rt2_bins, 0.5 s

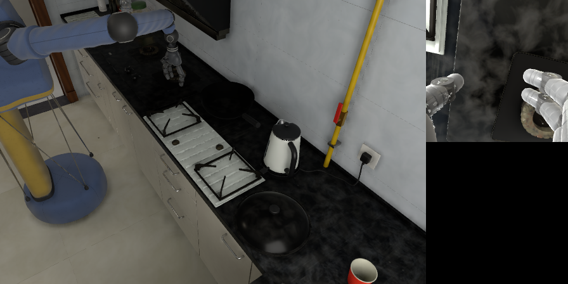R 801 -308 98, -1 2 -100, -24 97 2, 84, tips 0 -59 177, 15 46 176, -15 48 177. Base. Camera 207 -1867 1114, 35 65 -68, 88 -48 -1

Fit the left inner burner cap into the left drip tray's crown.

0 91 43 131 132 131 194 173 128 142 117 128 119 119 128 118 116 128 128 128
